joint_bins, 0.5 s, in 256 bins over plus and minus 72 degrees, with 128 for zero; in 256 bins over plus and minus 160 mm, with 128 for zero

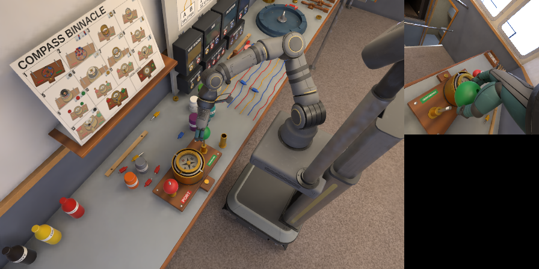R joints 39 49 90 106 -22 52 -50, 364 270 197, 1 -1 -100, -20 98 -1, 46, tips 13 9 105, 20 68 105, 5 68 105. Torso joints 528. Base. Camera 66 742 1069, 29 -45 -85, -83 -56 1

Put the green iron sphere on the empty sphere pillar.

129 132 127 129 125 128 126 100 128 128 128 128 128 128 128 128 128 127 128 128 128
